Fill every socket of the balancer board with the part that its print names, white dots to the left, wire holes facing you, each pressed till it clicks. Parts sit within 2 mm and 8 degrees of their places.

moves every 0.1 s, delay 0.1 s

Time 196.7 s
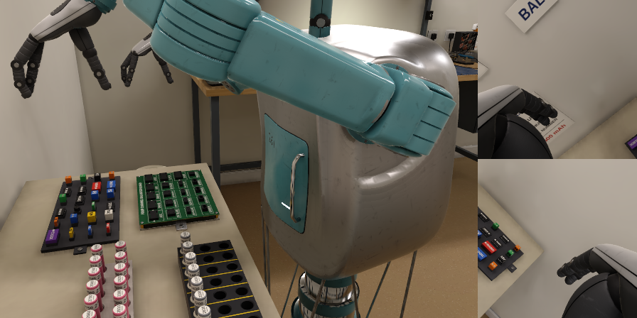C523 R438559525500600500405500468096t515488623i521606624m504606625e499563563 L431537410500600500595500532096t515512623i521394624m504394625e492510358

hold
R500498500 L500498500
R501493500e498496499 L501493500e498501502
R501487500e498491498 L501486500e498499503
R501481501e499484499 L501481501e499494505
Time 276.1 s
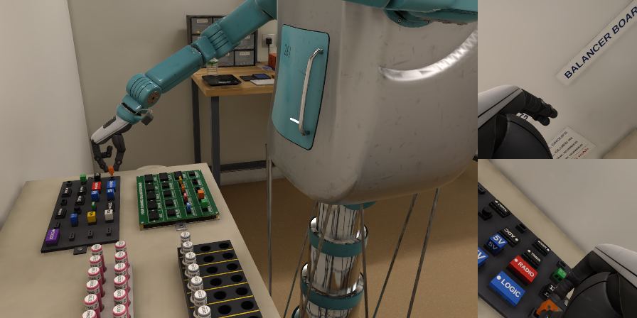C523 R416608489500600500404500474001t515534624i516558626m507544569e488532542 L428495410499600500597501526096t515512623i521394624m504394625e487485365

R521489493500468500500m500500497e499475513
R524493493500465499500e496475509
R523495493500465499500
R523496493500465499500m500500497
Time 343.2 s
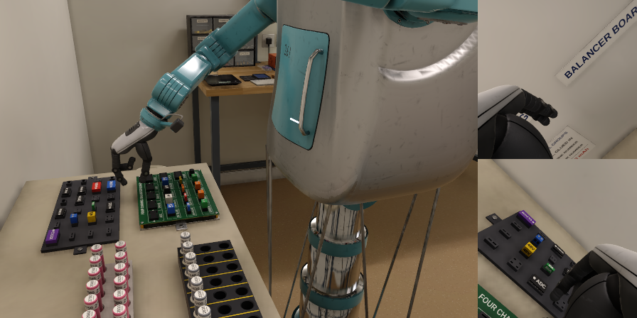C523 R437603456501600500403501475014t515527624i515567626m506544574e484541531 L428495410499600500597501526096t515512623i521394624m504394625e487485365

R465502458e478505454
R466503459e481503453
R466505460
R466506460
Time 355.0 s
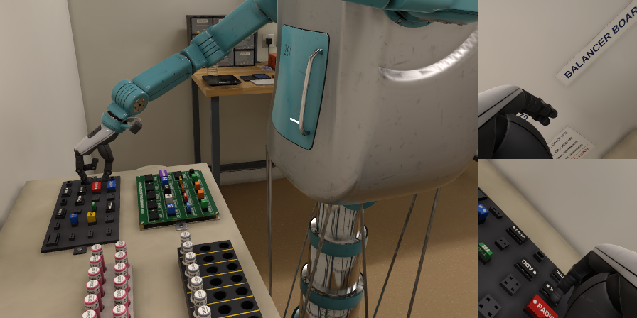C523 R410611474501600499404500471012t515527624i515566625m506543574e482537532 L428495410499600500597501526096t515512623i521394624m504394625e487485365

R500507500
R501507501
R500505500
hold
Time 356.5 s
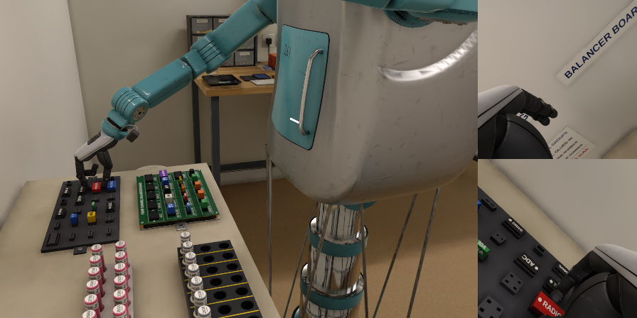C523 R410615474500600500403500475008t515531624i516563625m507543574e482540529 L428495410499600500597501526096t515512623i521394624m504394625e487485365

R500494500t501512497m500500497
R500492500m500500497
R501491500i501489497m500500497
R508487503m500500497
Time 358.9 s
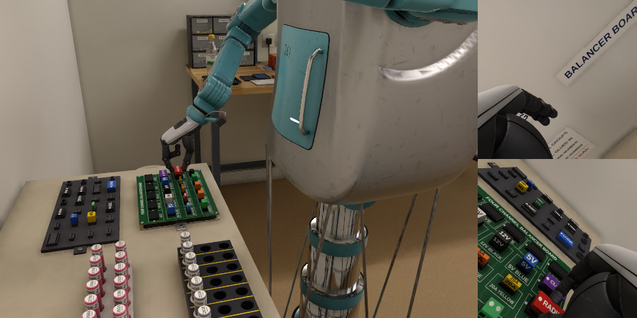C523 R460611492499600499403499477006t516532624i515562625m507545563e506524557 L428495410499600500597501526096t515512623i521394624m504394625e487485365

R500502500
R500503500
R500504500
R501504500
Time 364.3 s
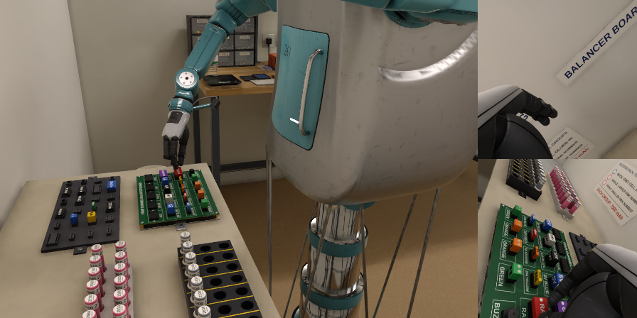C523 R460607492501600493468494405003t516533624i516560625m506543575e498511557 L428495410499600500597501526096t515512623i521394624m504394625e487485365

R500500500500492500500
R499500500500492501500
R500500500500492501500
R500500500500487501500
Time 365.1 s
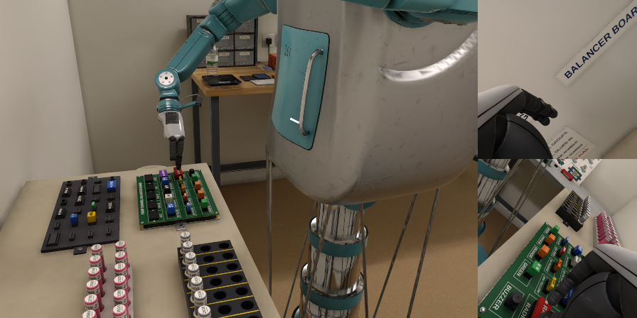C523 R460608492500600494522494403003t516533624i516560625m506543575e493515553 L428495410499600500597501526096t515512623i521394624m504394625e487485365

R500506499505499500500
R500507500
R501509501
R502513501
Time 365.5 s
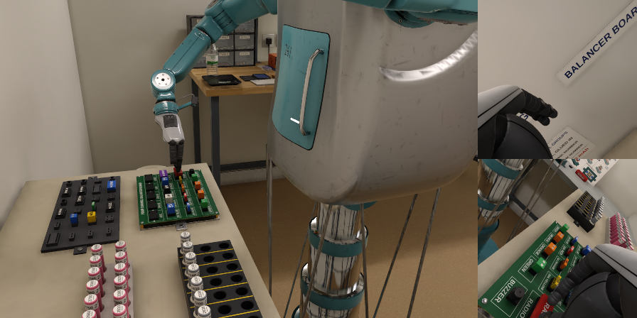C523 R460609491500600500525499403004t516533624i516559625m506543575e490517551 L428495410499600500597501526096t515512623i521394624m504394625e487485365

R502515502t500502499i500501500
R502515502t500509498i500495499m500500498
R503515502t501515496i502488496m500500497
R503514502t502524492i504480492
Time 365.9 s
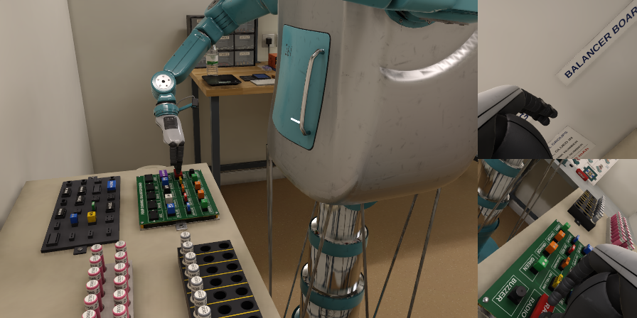C523 R460610491500600500525500403003t515533624i516559625m506544574e490517551 L428495410499600500597501526096t515512623i521394624m504394625e487485365

R501507501t503529488i505476488m500500497
R501500496t500496502i498511504m500500502
R500499495t500492503
R500499498t501493502i498511504m500500502
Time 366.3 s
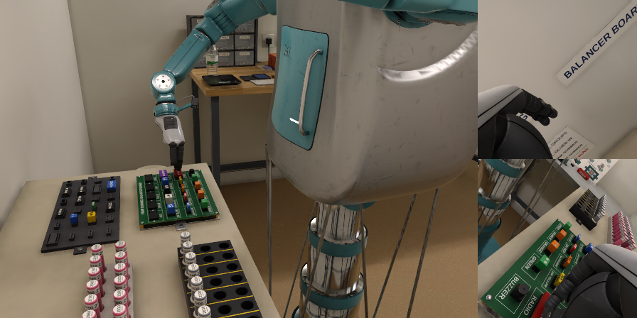C523 R459610492500600501525500403000t515539623i517552623m506543572e490517551 L427495410499600500597500526096t515512623i521394624m504394625e487485365

Rm500500501
Rt500496501
Ri499502500
hold
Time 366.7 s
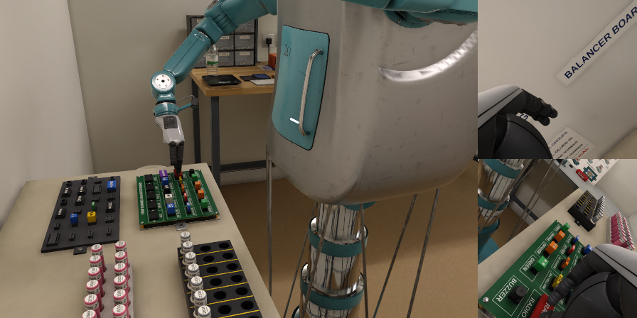C523 R460610492500600500525500403003t515534624i516560625m506544574e490517551 L428495410499600500597501526096t515512623i521394624m504394625e487485365

R500500500 L500500500
Rt500498500i500500501
hold
hold
Ri500500499
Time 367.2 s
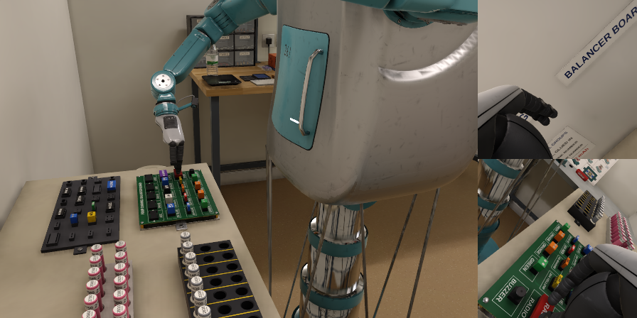C523 R460610491500600500525500403005t515532625i515561626m506544574e490517551 L428495410499600500597501526096t515512623i521394624m504394625e487485365

R500499500t500498500i500503499
R500495500t500496500i499507499
R497490499500503500500i499506500
R491488497500510500500
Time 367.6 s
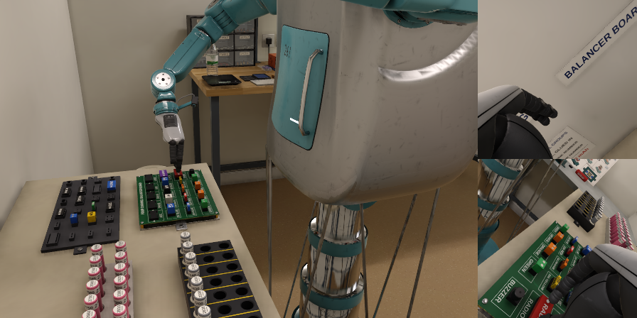C523 R459608491500600500523500403011t515529625i515565625m506544574e491516552 L428495410499600500597501526096t515512623i521394624m504394625e487485365

R483488494500519500500
R473492490500530500500
R468496488500535500500
R472499489500532500500
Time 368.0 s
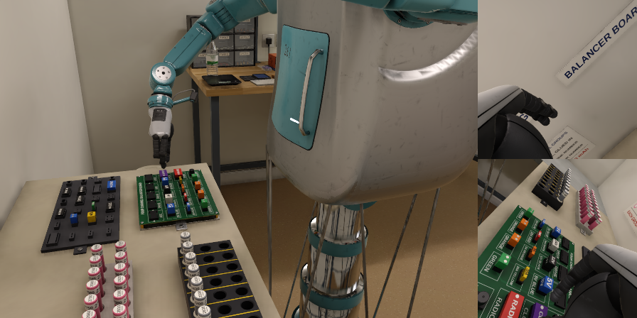C523 R450604488500600500490500401012t515528625i515566625m506544574e491514553 L428495410499600500597501526096t515512623i521394624m504394625e487485365

R476500491500528500500
R478501492500526500500
R478501491500525500500
R477503490500525500500e497513494
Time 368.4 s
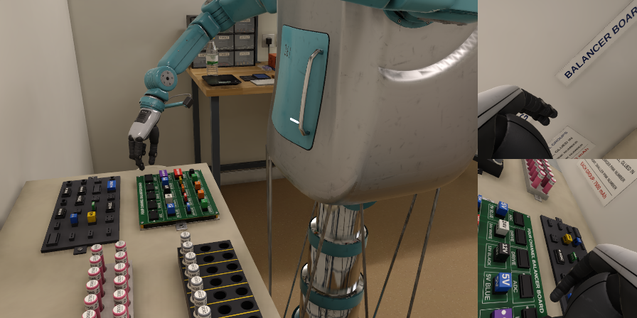C523 R440605484501600500451501413012t515528625i515566625m506544574e488514551 L428495410499600500597501526096t515512623i521394624m504394625e487485365

R476504491500526500500e501523493
R475505492500529500500e502529490
R469507490500535501500
R467511489500537501500
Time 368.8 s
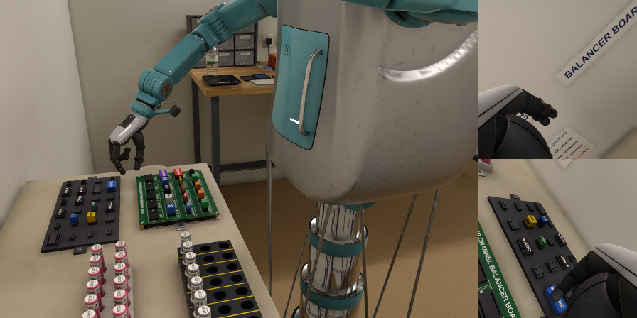C523 R429606480501600500420501440012t515528625i515566625m506544574e487523547 L428495410499600500597501526096t515512623i521394624m504394625e487485365

R473515491500530501500
R482515494501520500500
R492511498501510500500
R498508500
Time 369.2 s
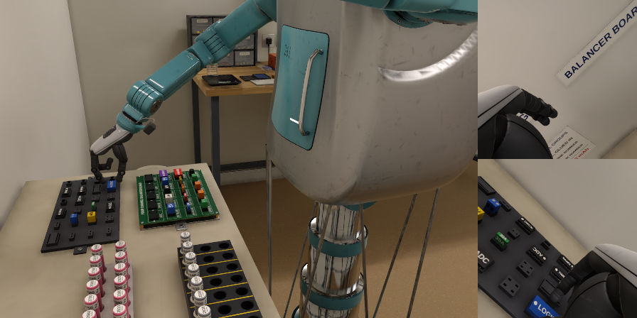C523 R419612476501600500403501474012t515528625i515566625m506544574e484535537 L428495410499600500597501526096t515512623i521394624m504394625e487485365

R500507500
R500506500
hold
hold
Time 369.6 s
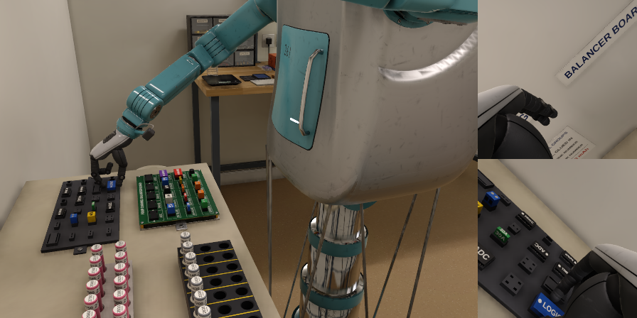C523 R419615476501600500403501475012t515528625i515566625m506544574e484537535 L428495410499600500597501526096t515512623i521394624m504394625e487485365

R501500500t500503500
Rt500507500i500496500
hold
Rt500506499i500496500
Rt500503499i500498500
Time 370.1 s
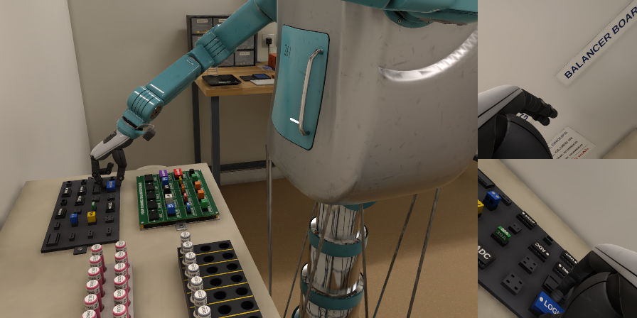C523 R419615476501600500403501475007t515532625i515564625m506543574e484537535 L428495410499600500597501526096t515512623i521394624m504394625e487485365

Rt501508497i501493498m500500498
Rt501512496i502488496m500500497
R500500501t501514496i502487496m500500497
R500497500m500500497
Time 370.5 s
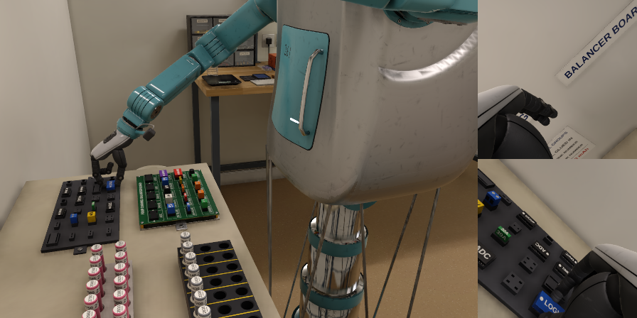C523 R419615477501600500403501475005t515533624i515563625m506544572e485537535 L428495410499600500597501526096t515512623i521394624m504394625e487485365

R500494500m500500497
R500493500m500500497
R500493500m500500497
R503490502
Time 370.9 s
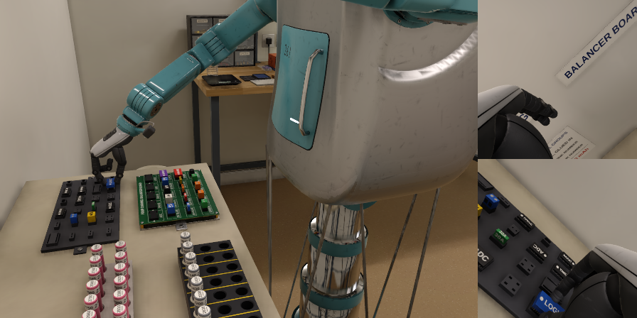C523 R419613477501600500403501475005t515533624i515563625m506544569e485536536 L428495410499600500597501526096t515512623i521394624m504394625e487485365

R507486503m500500497
R512486506
R517487508500501501500
R521490510m500500497
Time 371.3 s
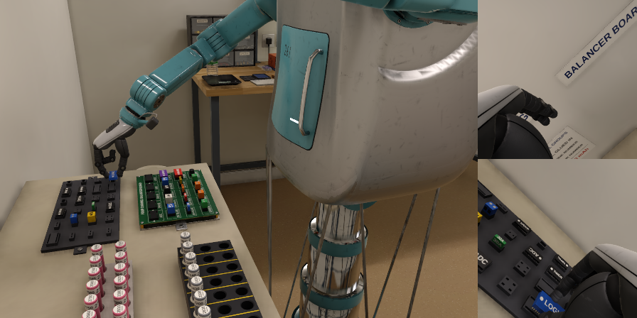C523 R422607478500600500403500475005t515533624i515563625m506544566e486533540 L428495410499600500597501526096t515512623i521394624m504394625e487485365

R523492511
R524495511
R523498511
R522501510500501500500e510489512
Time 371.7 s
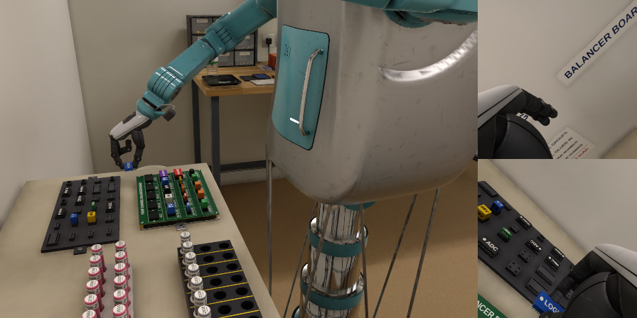C523 R432604483499600500403499476005t515533624i515563625m506544563e492529547 L428495410499600500597500526096t515512623i521394624m504394625e487485365

R519504509
R514508507
R509512505
R504512502
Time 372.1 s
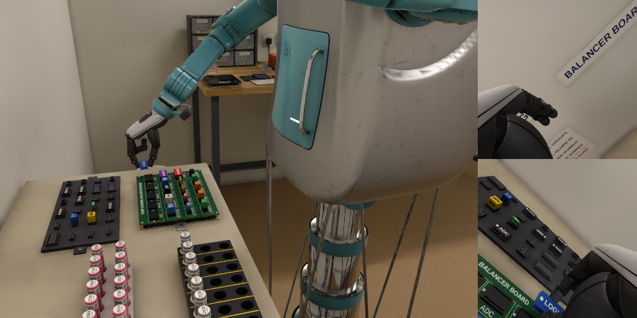C523 R440605487499600500403499477005t515533624i515563625m506544563e496526551 L428495410499600500597501526096t515512623i521394624m504394625e487485365

R501511500
R500508500
R500506500
hold
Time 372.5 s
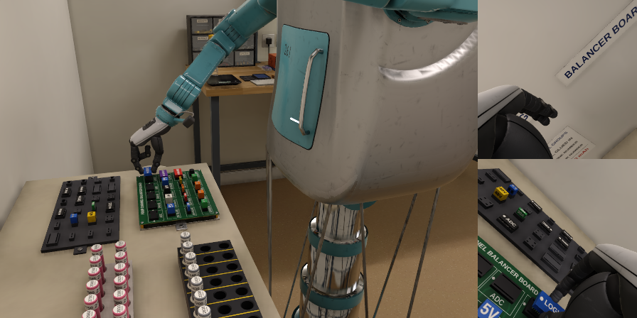C523 R441610487499600500403499477005t515533624i515563625m506544563e496528550 L428495410499600500597501526096t515512623i521394624m504394625e487485365

R500501500
hold
hold
R501501500499499501500
R501502499499499502500
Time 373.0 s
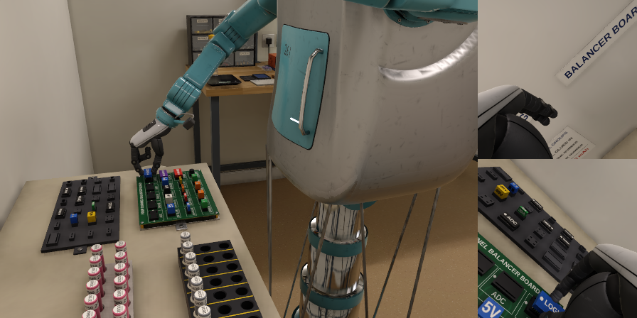C523 R441611487499600500403499476005t515533624i515563625m506544563e496529550 L428495410499600500597501526096t515512623i521394624m504394625e487485365

R501502499
R500503500
R500504500
R501504500
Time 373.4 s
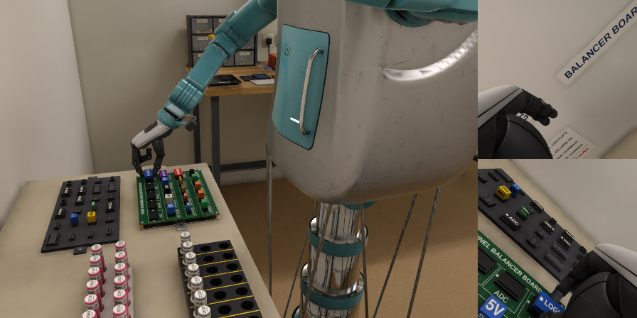C523 R441612487497600499403497476005t515533624i515563625m506544563e497529550 L428495410499600500597501526096t515512623i521394624m504394625e487485365

hold
hold
R500503502495500499500t503517494i503484494m500501500
R501504503490500498500t504529487i505472487m500501501
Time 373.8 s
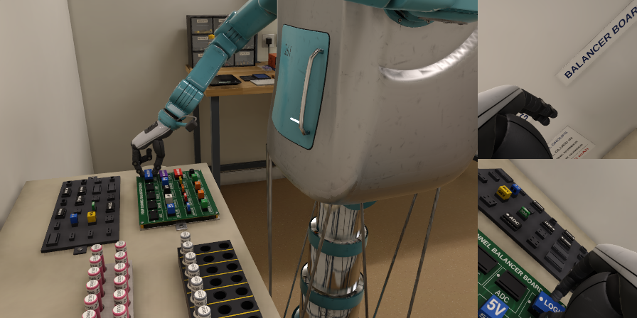C523 R441612487497600498403497476005t515533624i515563625m506544563e497529550 L428495410499600500597501526096t515512623i521394624m504394625e487485365

R502506503492500498500t506539480i508463480
R502509501t505539479i507462479
R502510500t505538480
R503511501m500500499
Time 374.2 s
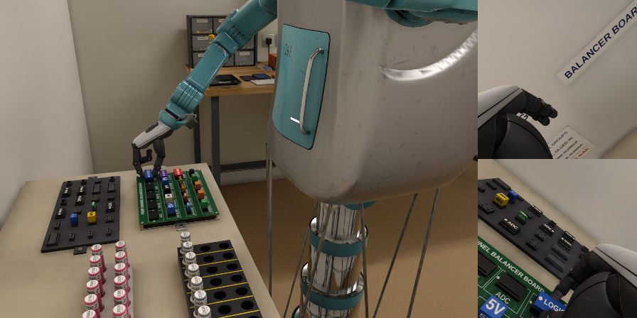C523 R441613487498599489403496476004t515535624i516563625m506545564e498528552 L428495410499600500597501526096t515512623i521394624m504394625e487485365

R503512502
R503513502
hold
hold
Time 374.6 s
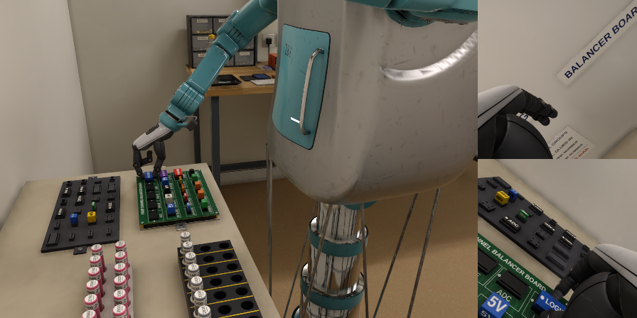C523 R442614487498599489403495476003t515535624i516563625m507545563e499529551 L428495410499600500597501526096t515512623i521394624m504394625e487485365

R501506501
R500501500
R499501500
R500502500500500500500
hold
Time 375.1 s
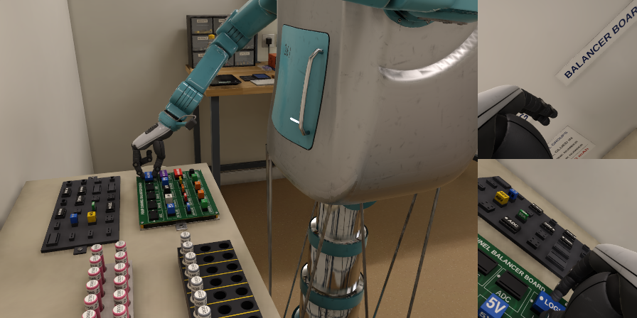C523 R441613487499599489403497476004t515535624i516563625m507545563e498528551 L428495410499600500597501526096t515512623i521394624m504394625e487485365

hold
R500500500
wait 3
Rt505534483i506467484
R500501500t501515495i502485495
Rt500499500i500501500
R499501500
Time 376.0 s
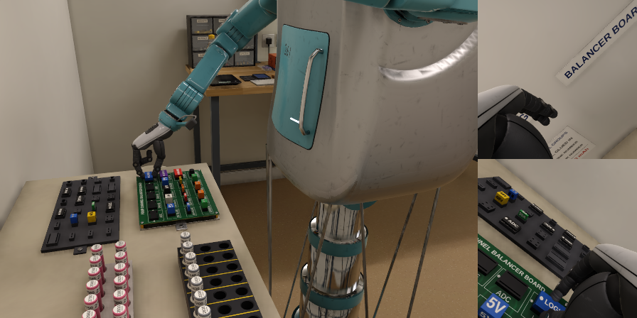C523 R441613487499599489403496476004t515534624i515563625m507545563e499528551 L428495410499600500597501526096t515512623i521394624m504394625e487485365

Rt500498500i500501500
Rt500499500i500502500
R500501500t500498500i500503500
hold
Rt500498500i501500500
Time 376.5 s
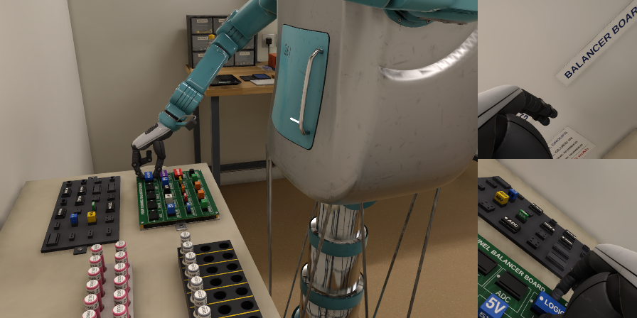C523 R441613487499599489403496476009t515531624i515566625m507545563e499529551 L428495410499600500597501526096t515512623i521394624m504394625e487485365

Ri500498500
R500499500i500497500
R500496500t501498500
R500492500t501498499
R500488500t500500499
